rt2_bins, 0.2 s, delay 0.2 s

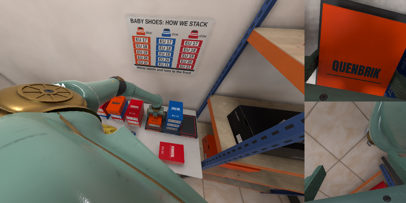R 26 -310 561, 0 1 -100, 1 100 1, 110. L 434 312 784, 0 -1 -100, 50 -87 1, 110. Base. Head 41 50. Camera 86 50 1506, 48 42 -77, 65 -76 0

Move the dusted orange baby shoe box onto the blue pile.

0 128 128 128 128 128 128 0 128 128 126 128 128 128 1 128 128 128 128 128
